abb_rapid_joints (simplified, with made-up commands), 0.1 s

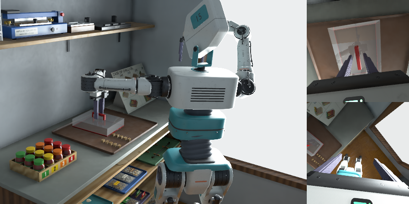R joints 147 8 -122 67 -32 99 -134, 436 -63 1278, 0 0 -100, 0 -100 0, 128. L joints 87 85 -93 99 89 -84 69, 392 491 925, 0 0 -100, 81 -59 0, 44. Torso joints 395. Base. Camera -1460 563 1679, 92 -20 -33, -19 -98 8
T_ROB_R: MoveAbsJ [147.4,8.2,-122.3,67.3,-31.7,98.7,-133.6], v10, fine, tool0;
T_ROB_R: g_MoveTo 128.0;
T_ROB_L: MoveAbsJ [87.1,84.5,-93.3,99.5,88.5,-84.1,68.9], v10, fine, tool0;
T_ROB_L: g_MoveTo 43.8;
Set_torso [395.1];
Set_base [0.0,0.0,0.0];

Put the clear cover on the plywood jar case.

T_ROB_L: MoveAbsJ [87.1,84.5,-93.2,99.5,88.5,-84.1,68.9], v10, fine, tool0;
T_ROB_L: g_MoveTo 3.8;
Set_base [-0.1,0.1,0.0];
